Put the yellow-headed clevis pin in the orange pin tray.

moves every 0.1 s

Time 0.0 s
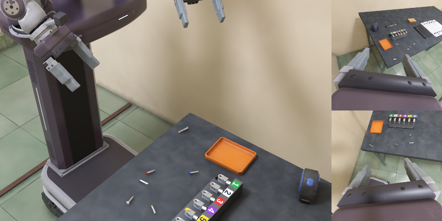C538 R452652476564573476465501406094e410544517 L529635519523552418404500473094e489545588

R500499500500500500460
R502500498500500500460
R505501495500500500460 L500499501
R510503489500500501472
R516504482501500502500
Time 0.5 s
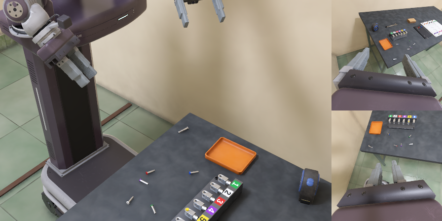C538 R455653473563574477465501406030e411545514 L529635519523552418404500473094e489545588

R524506473501500503500
R530508466501500503500
R533509463500500504500
R534509461500500504500
R534509461500500503500
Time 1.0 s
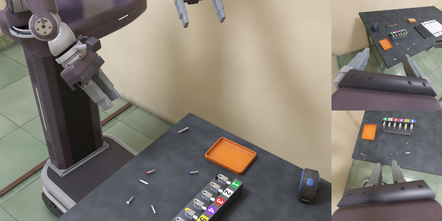C538 R471658455558579479465501406030e421550500 L529635519523552418404500473094e489545588

R533509461501500503500
R534510461501500503500
R534510460500500504500
R534511460500501504500
R534511461500501503500
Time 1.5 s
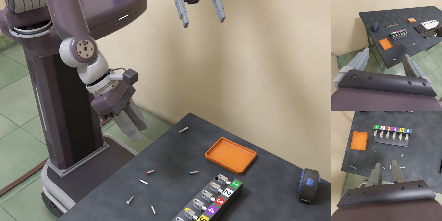C538 R489666435552583482466501406030e434560485 L529635519523552418404500473094e489545588

R534512461500500503500
R534513461499500503500
R533515461499501502500
R533517462500501502500
R532520465
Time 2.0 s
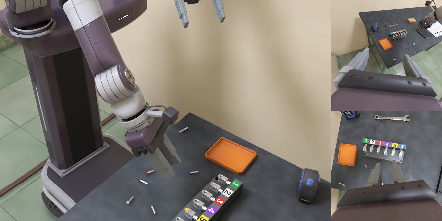C538 R506675416547587484466501406030e446579473 L529635519523552418404500473094e489545588

R529523468499500501500
R523522476
R517520483
R510516490 L499499501
R505512495499501499500
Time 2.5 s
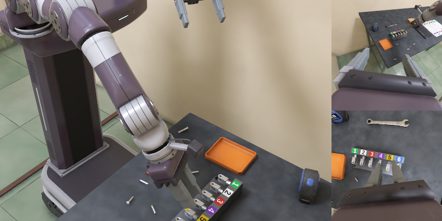C538 R515686406547587484467500406030e452604467 L529635519523552418404500473094e489545588

R502507497
R501504499
hold
hold
hold
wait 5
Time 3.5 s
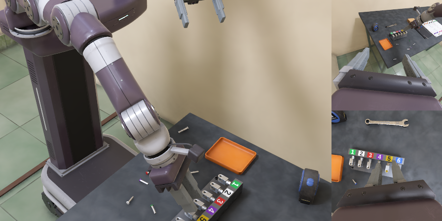C538 R516688406547587483466500406030e452607467 L529635519523552418404500473094e489545588

R499498502
hold
hold
R499499501
R499499501500500500481
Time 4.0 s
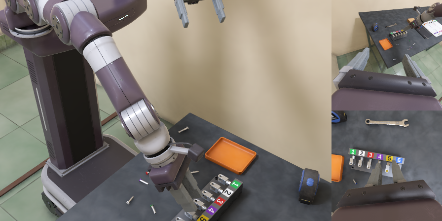C538 R516688406547587483466500406028e452606467 L529635519523552418404500473094e489545588

R499500502
R499501503
R498503504
R498504504
R499504503
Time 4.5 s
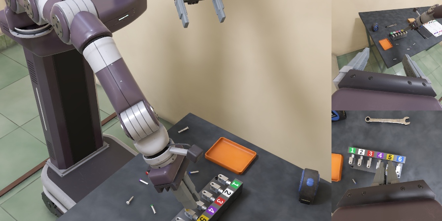C538 R515689407547587483466500406011e452606467 L529635519523552418404500473094e489545588

R499503502501500500500
R499504502
R499504502
R499505502500500499500
R499504502
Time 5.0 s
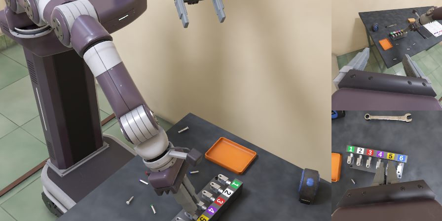C538 R515692407547587484466501406011e452608467 L529635519523552418404500473094e489545588

R499504502
R499503501
R499502501
hold
R500500501
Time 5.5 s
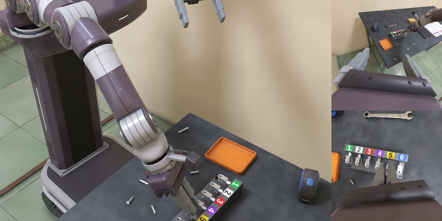C538 R515694408548586484466501406011e452609467 L529635519523552418404500473094e489545588

hold
R499500501
R499500501
R499500501
hold
R499500501
R499501501
R499499501
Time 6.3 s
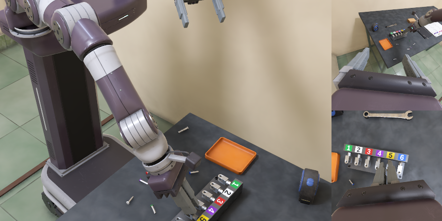C538 R515694407548586484466501406011e452609467 L529635519523552418404500473094e489545588

hold
hold
hold
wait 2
R500499501500500500489
R499499501
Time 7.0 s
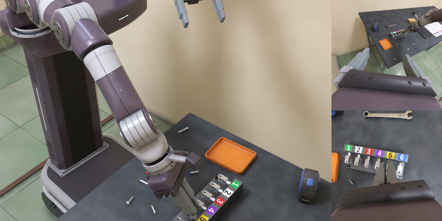C538 R515694407548586484466501406007e452609467 L529635519523552418404500473094e489545588

hold
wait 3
R499498501
R500497501
R500495501
R499493501
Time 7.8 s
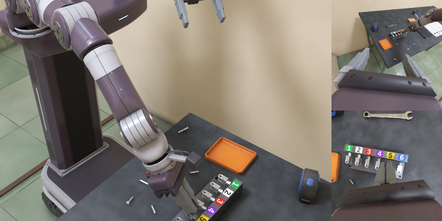C538 R515694407547587484466501406007e452609467 L529635519523552418404500473094e489545588

R499492501500500500500
R499492501
R500491501
R499490501
R499490501
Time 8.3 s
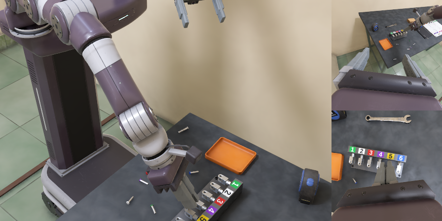C538 R515690407547587484466501406007e452606467 L529635519523552418404500473094e489545588

R500489502
R502487505
R506485511
R512485521
R519488532500501499500
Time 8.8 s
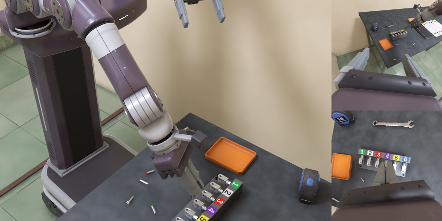C538 R519683413548586484466501406007e453599470 L529635519523552418404500473094e489545588

R524492540499503498500
R528495545498504497500
R529498547498504496500
R529500546498505495500
R528504545498505495500
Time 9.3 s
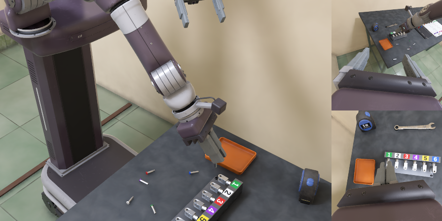C538 R534682435551583476458500409007e462588483 L529635519523552418404500473094e489545588

R527507544498505496500
R526511542498504497500
R524515538499503497500
R519516530499502498500
R514516522
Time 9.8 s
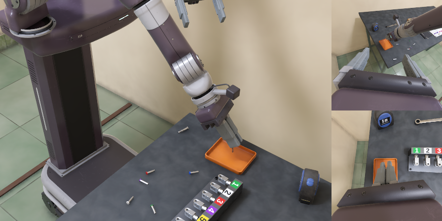C538 R546690454553580471452499412007e472592495 L529635519523552418404500473094e489545588

R509513513500500499500
R505509507
hold
R499500501
hold
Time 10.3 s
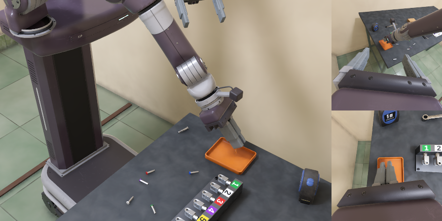C538 R548693457553580471452500412007e474596497 L529635519523552418404500473094e489545588

hold
hold
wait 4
R499502500500500500507
R498505500
R498507500
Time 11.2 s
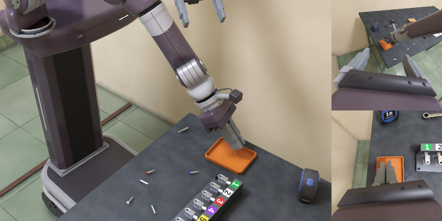C538 R548695457553580471452500412007e474597497 L529635519523552418404500473094e489545588

R498507501
R495506502
R492505504
R490506505
R490508505
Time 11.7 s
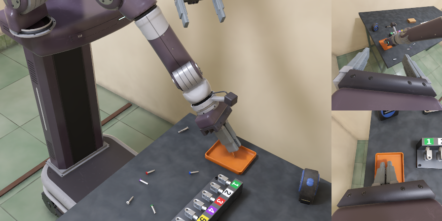C538 R545698458553579471452500412007e471601498 L529635519523552418404500473094e489545588

R492509504
R495507502
R497503502
hold
hold
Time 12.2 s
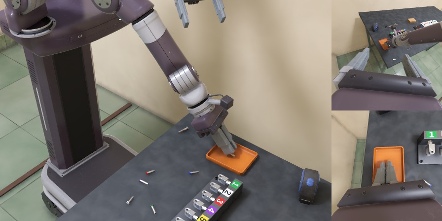C538 R543701459553580471452500412007e469603499 L529635519523552418404500473094e489545588

hold
R499499500500500499533
hold
hold
hold
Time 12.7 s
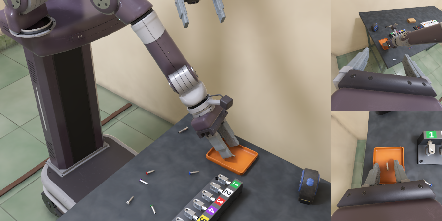C538 R543701459554579471452500412040e469604499 L529635519523552418404500473094e489545588

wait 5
R498499500500500501500
hold
hold
R499500501
hold
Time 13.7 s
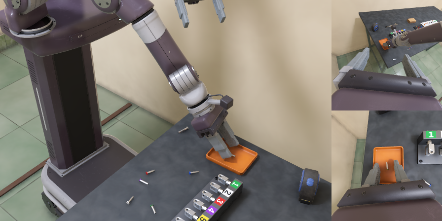C538 R543701459553580471452500412040e469603499 L529635519523552418404500473094e489545588

R499497501e498501501
R499493500e498497501
R497486501e499487500
R496477502501500502500e501475499 Le500501499
R493473504502500503500
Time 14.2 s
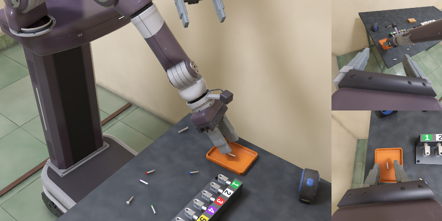C538 R543695460553580471452500412040e469598499 L529635519523552418404500473094e489545587

R490473506502500504500
R487473506502500504500
R486476507502500504500
R486480507
R485484508501501502500
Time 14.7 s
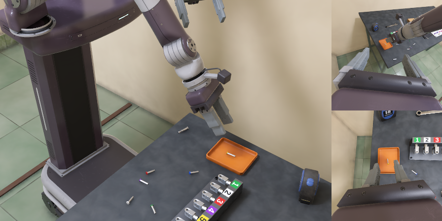C538 R538683462548584474452500412040e469580499 L529635519523552418404500473094e489545588

R486486508501500502500
R488489507501500502500
R491492505
R494496503
hold
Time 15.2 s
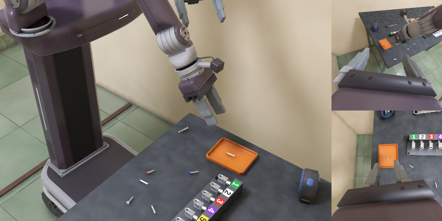C538 R534677465547585474452500412040e466573501 L529635519523552418404500473094e489545588

hold
hold
hold
R499499501500500500500
hold
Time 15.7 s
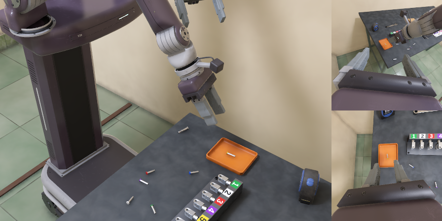C538 R533677465547585474452500412040e467573501 L529635519523552418404500473094e489545588

hold
hold
hold
hold
hold
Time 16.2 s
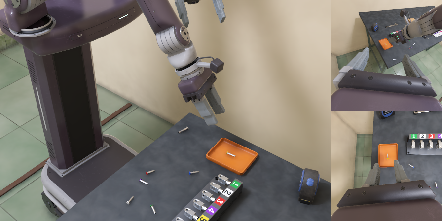C538 R534677465547585474452500412040e467573501 L529635519523552418404500473094e489545588

done
